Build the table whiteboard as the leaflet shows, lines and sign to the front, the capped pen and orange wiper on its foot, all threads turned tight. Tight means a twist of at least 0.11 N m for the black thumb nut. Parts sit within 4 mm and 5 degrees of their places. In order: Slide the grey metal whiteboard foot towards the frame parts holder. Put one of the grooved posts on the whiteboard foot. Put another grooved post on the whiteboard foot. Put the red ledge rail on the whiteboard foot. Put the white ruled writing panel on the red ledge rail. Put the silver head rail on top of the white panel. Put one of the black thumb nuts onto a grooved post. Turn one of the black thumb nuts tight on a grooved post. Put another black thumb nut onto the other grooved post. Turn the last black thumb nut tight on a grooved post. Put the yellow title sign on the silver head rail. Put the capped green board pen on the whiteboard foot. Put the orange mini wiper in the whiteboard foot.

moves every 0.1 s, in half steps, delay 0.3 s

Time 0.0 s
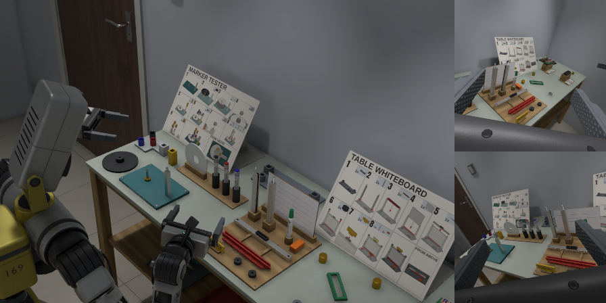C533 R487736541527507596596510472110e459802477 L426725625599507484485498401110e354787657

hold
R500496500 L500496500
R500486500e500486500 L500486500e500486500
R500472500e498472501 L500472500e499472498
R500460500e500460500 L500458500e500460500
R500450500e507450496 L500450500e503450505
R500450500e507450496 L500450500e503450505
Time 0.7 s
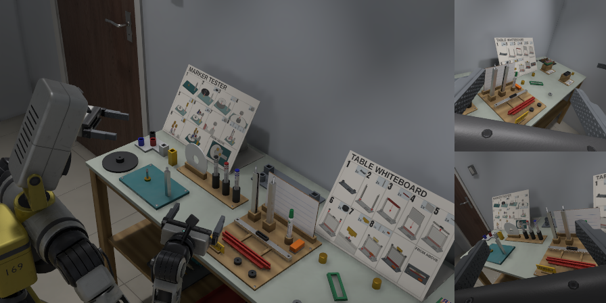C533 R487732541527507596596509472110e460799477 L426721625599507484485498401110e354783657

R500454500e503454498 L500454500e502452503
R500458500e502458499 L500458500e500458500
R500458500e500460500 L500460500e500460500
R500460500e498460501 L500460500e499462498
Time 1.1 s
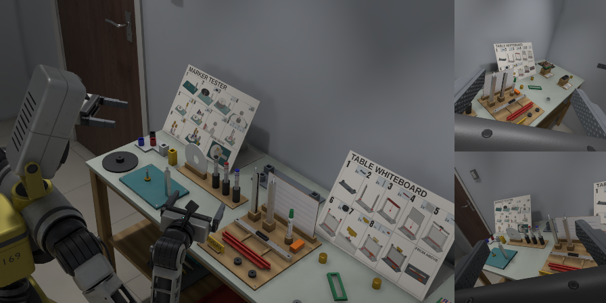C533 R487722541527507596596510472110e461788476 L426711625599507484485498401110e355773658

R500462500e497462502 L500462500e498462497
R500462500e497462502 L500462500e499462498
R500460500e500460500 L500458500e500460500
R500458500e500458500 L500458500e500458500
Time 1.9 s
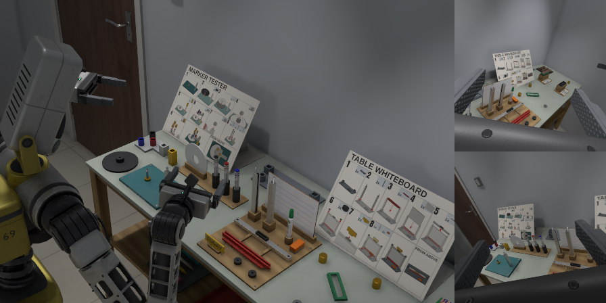C533 R487704541527507596596509472110e461770477 L426693626599507484485498401110e355755658

R500500500 L500500500
hold
hold
B501500499
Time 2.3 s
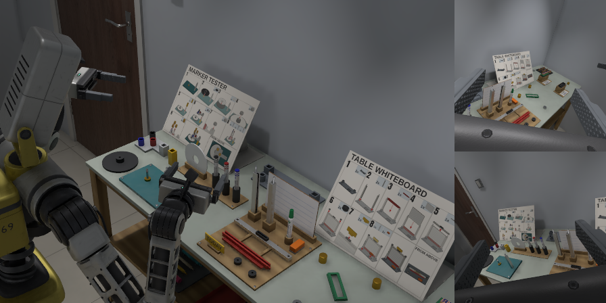C533 R487702541527507596596510472110e459769478 L426691626599507484485498401110e354754656

B503500493
B508500482
B513500470
L504500500 B519499460
R502500499 B523499450
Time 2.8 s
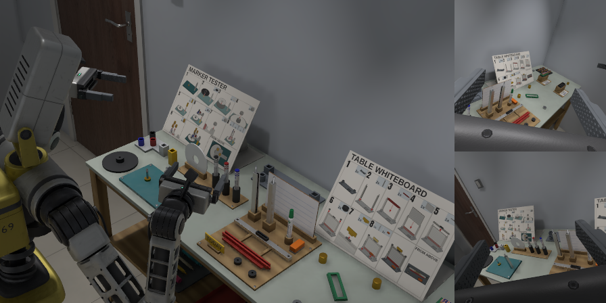C533 R487702540529507596595509471110e459769476 L427691625598507483483498401110e358754658

B527499441
B530498434
B532498429
B534497425
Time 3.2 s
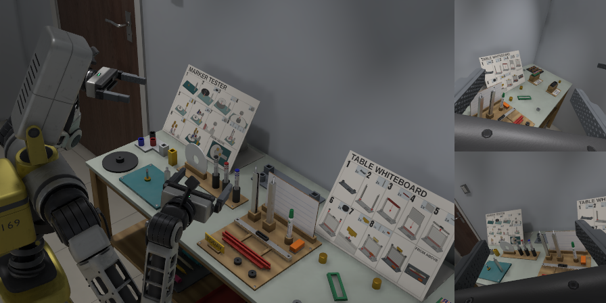C533 R493702530541507591591509459110e456769470 L445691622595507470470498405110e383754664

R499500498 B535497422
B535497421
B535498423
L499500498 B534498425
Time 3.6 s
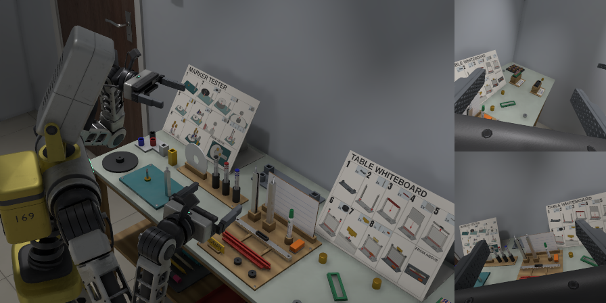C533 R499702511560507580579509440110e450769461 L473691612586507450450498413110e422754667

B532498429
B529498435
B526498443
B522499452
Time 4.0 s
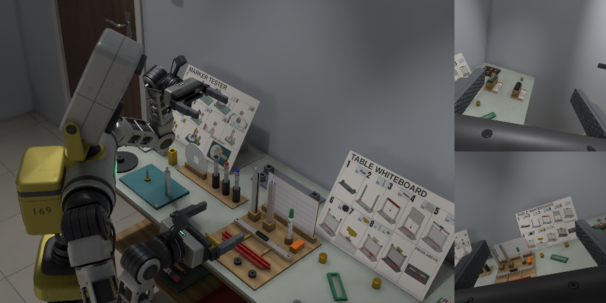C533 R502702493575507566565509425110e444769455 L496691597575507434434498425110e453754662

R501500502 B517500461
B513500471
L498498504 B508500482
R501500502
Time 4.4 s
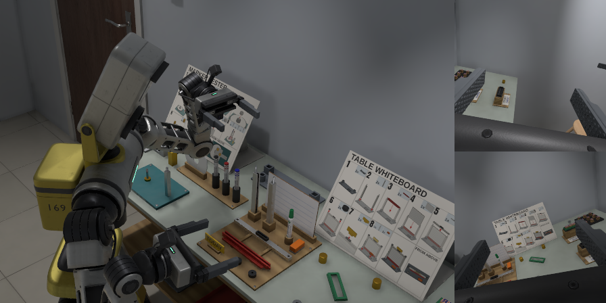C533 R501702477585507552551510415110e437769450 L514691580562507422421498438110e482754652

hold
R498498501
hold
hold
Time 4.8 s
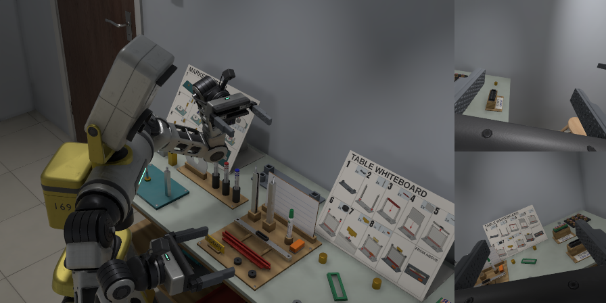C533 R500702473588507547546510412110e435769448 L519691575557507418418498443110e492754648

hold
L500498504
L509486522
L520476544
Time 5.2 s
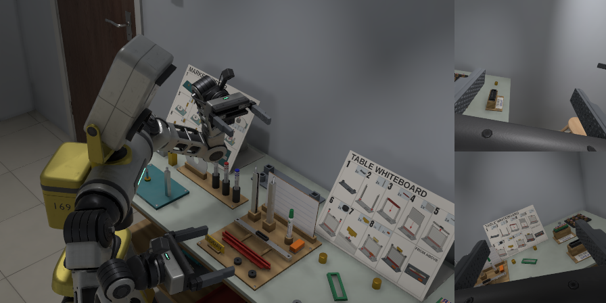C533 R500702473588507547546510412110e435769448 L518691575557507418418498443110e491754648

L533472569501498502500
L542478587504492502500
L548492592508482505500
L550508591511472510500e479482534
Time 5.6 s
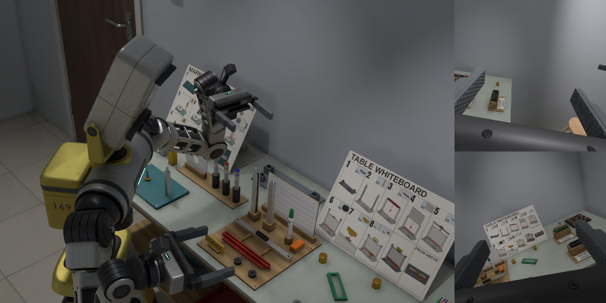C533 R500702473588507547546509412110e435769448 L521688582557507418418498443110e491751652

L549524590513468513500e473490533
L546536589513466513500e467498530
L543548588513466513500e464508525
L541558585511466514500
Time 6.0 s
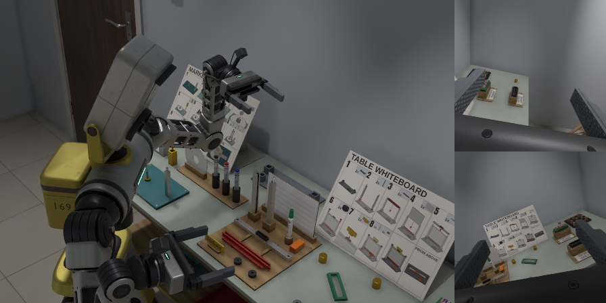C533 R500702473588507547546510412110e435769448 L532687601568515428428498431110e486748659

L539568582510466515500
L537574578510466515500
L532580574510466515500
L531584573508466516500
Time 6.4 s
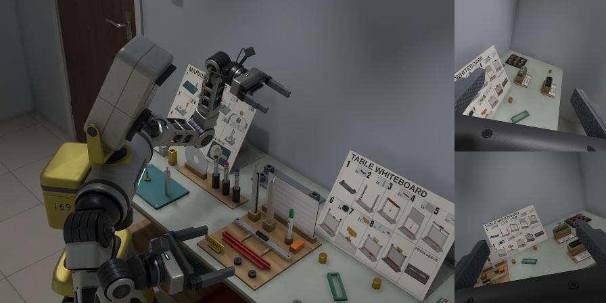C533 R500702473588507547546509412110e435769448 L541698620581529449447498415110e477751664

L527588570506466517500e467532492
L525590567504468518500
L521592564504468518500
L521594564504466518500
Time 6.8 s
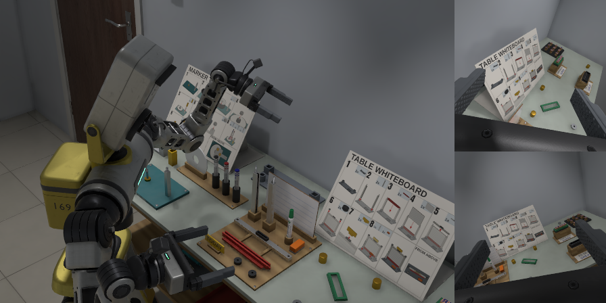C533 R500702473588507547546509412110e435769448 L549716636587541472470498405110e469758664

L519596561502466518500
L517596560501468516500
L514596560499468517500
L514596557497468518500e492520484
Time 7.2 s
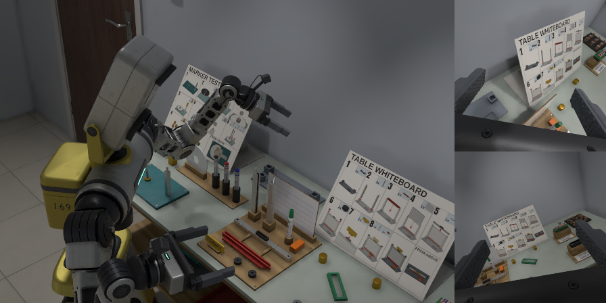C533 R500702473588507547546509412110e435769448 L554736650584553495495499400110e462764662

L513598555497468518500e497518480
L512598556497468518500e501516483
L509596556496468517500e499502498
L509596556496468517500e496484519
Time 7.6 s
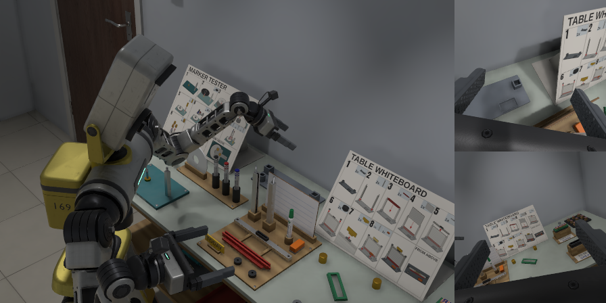C533 R500702473588507547546509412110e435769448 L557757663576564513519498402110e459768659

L508594559493468516500e501468532
L507594560492466517500e511462533
L508590561491466515500e521460527
L508584561490468514500e532464518
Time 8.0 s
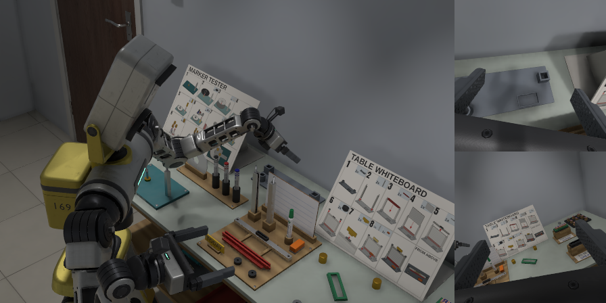C533 R500702473588507547546509412110e435769448 L559779676561574528542500409110e459766661

L506568555493474511500e533474508
L505550542495482508500e529482501
L503524524498492504500e516490499
L501506506498498501500e506496501
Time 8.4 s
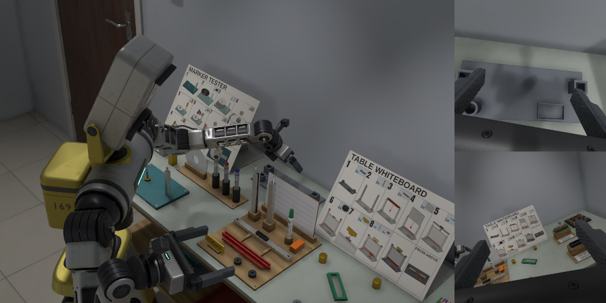C533 R500702473588507547546509412110e435769448 L561796687546581535561500421110e464759665

hold
hold
L513522509
L523544518e528496488
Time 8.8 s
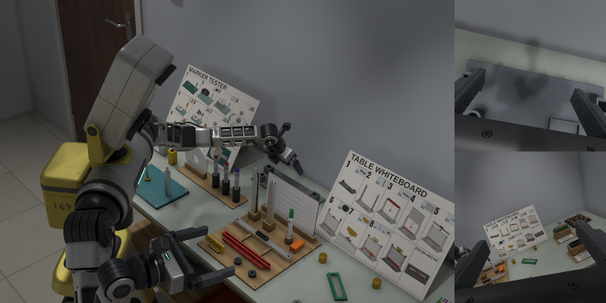C533 R500702473588507547546509412110e435769448 L561803693540584537567500426110e468757665

L528556522e539496480
L529556527499498498500e547496473
L528556522e550494471
L524548520e550490471
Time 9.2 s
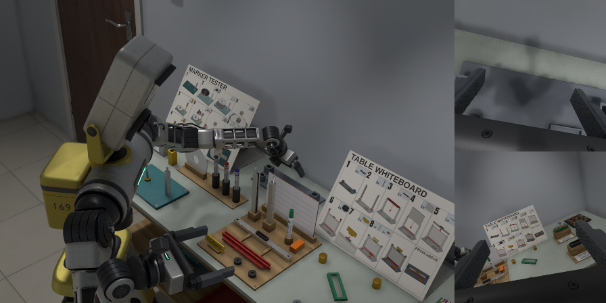C533 R500702473588507547546509412110e435769448 L565809696540584537567500426110e473756663

L517536515e544488472
L512526511e537486477
L506514506
hold
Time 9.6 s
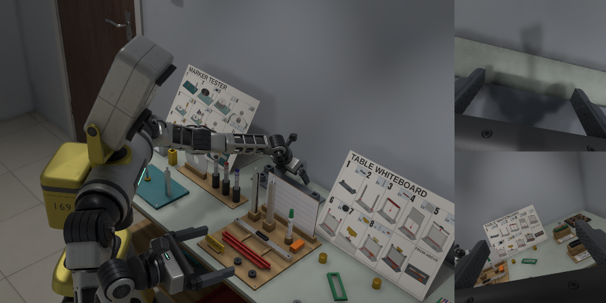C533 R500702473588507547546509412110e435769448 L570820701540584536568499427110e484755656

hold
L490500492501500502500
L481500484
L474500476
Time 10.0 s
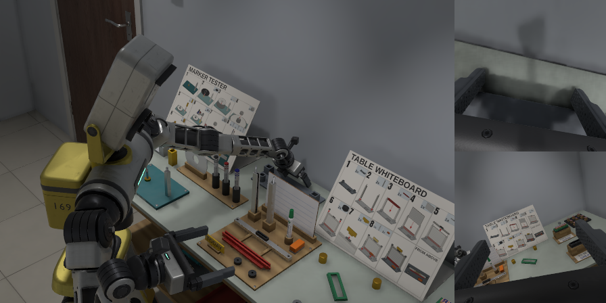C533 R500702473588507547546509412110e435769448 L571823702541584536568499426110e486754654

L464502466
L460504462
L460504462499502503500
L463504464
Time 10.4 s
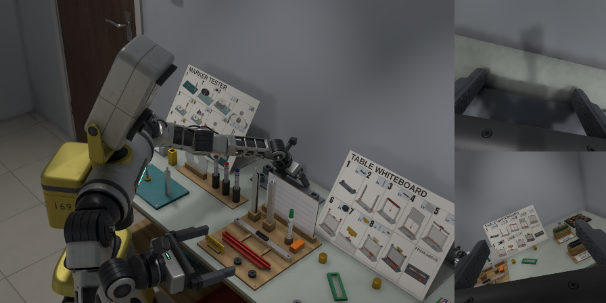C533 R500702473588507547546509412110e435769448 L568822699541583538568500427110e477756660

L468502468
L481484481
L497468495
L504470502
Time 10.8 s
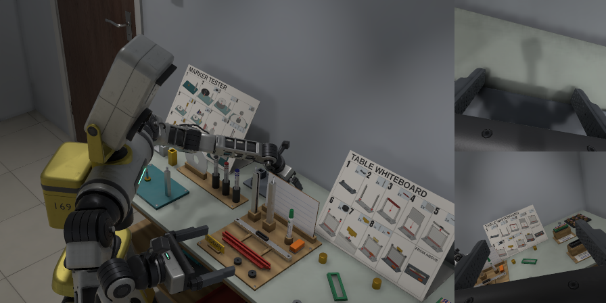C533 R500702473588507547546509412110e435769448 L561822693541583538568500427110e469757665

hold
hold
hold
L500472500500500500460
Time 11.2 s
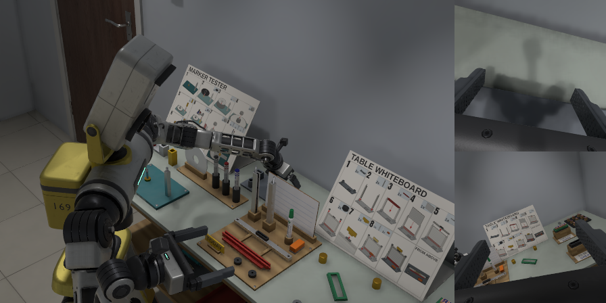C533 R500702473588507547546509412110e435769448 L560817691540584537568501426110e468755666

L500442500500500500460
L499416498500500500460
L497402495500500500469
L497394492
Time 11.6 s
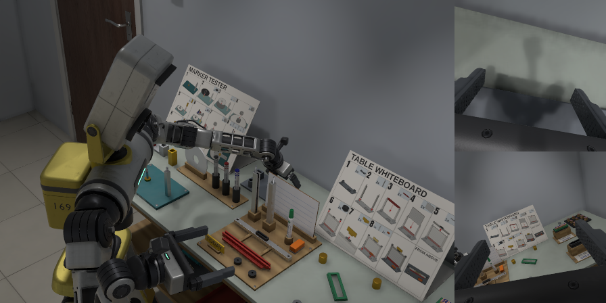C533 R500702473588507547546510412110e435769448 L560813692540584537568501426086e467753668

L495394489
L496392486
L496392486
L495394484
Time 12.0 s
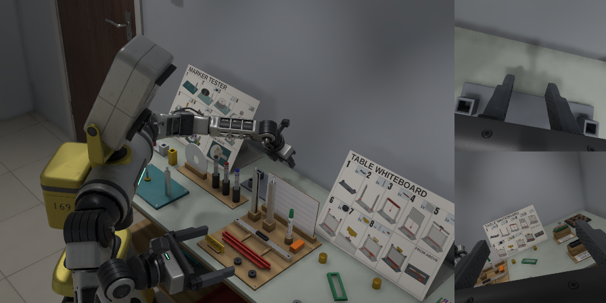C533 R500702473588507547546509412110e435769448 L560792690540584537567501426041e465744674

L494396480
L493398474498510501500
L494398468498524501500
L493402459498542501500
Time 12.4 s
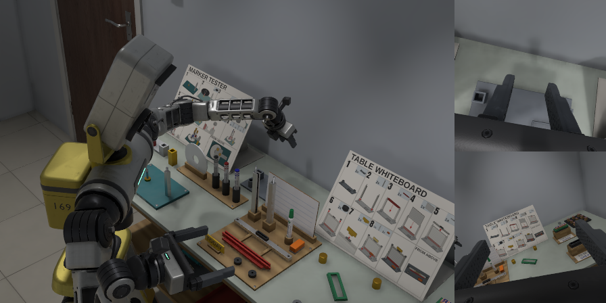C533 R500702473588507547546509412110e435769448 L559768687540584537568500426041e467736676

L490410450498556501500
L486428443499560503500
L483450440499556503500
L479476440498550501500e478490509
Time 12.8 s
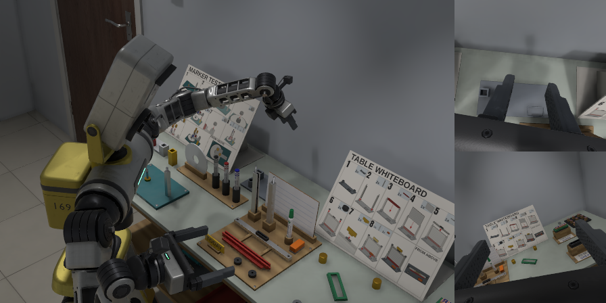C533 R500702473588507547546509412110e435769448 L557747679547584526549500413041e466729678

L473500441498546501500e465488512
L471518450500542500500e466500510
L472528459501538502500e479526501
L472534463499536503500e485546495
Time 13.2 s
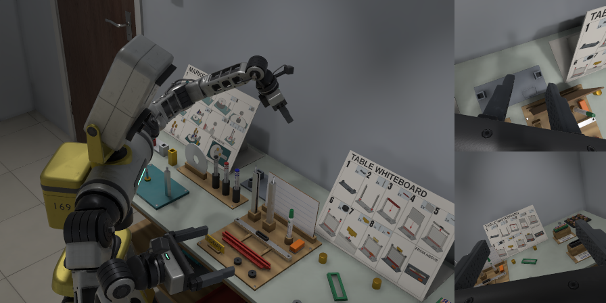C533 R500702473588507547546510412110e435769448 L552738666553585506510500401041e462725680

L463540464499540503500e480558491
L443554462499552503500
L425562467499562503500
L412558477499566503500
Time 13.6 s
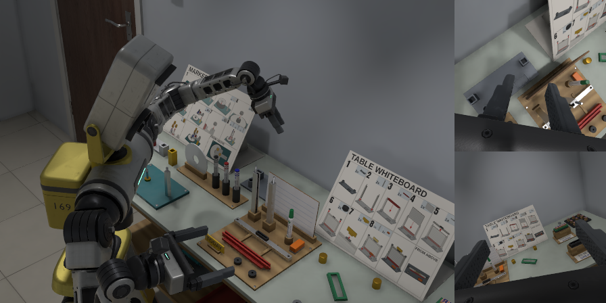C533 R500702473588507547546509412110e435769448 L546744657551585491481501402041e457734680

L413546489501560502500e448558478
L425528497501546502500e449520494
L447512502501530502500e458496505
L475504501501514502500
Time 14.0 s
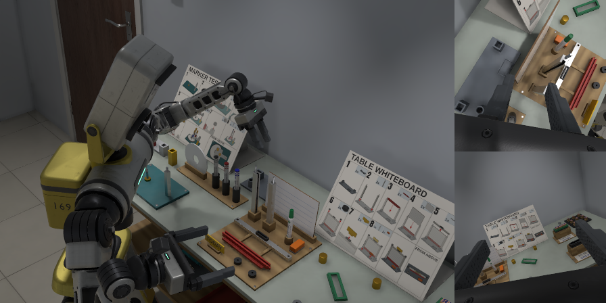C533 R500702473588507547546510412110e435769448 L529756651541586469440500420041e447751675

hold
hold
hold
L508520490
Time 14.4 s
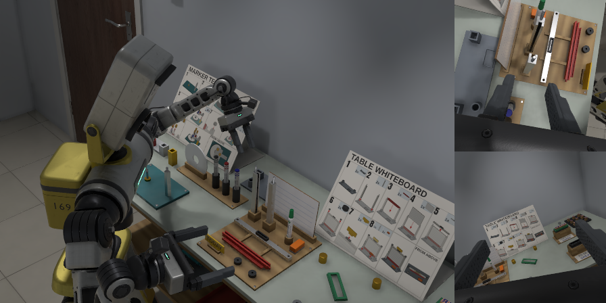C533 R500702473588507547546509412110e435769448 L520759651534586463426500433041e441751675

L518544479
L525560472
L529566470500502500500
L527564471
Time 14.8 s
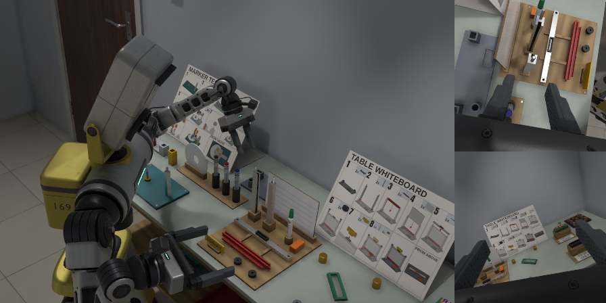C533 R500702473588507547546509412110e435769448 L521762649534587463426500432041e441752675

L525560472
L521554477
L518546479
L514536484
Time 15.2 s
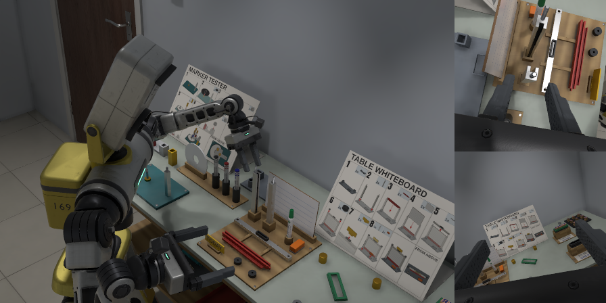C533 R500702473588507547546509412110e435769448 L526774644533587463426500433041e442753674

L510526489
L506514494
hold
hold
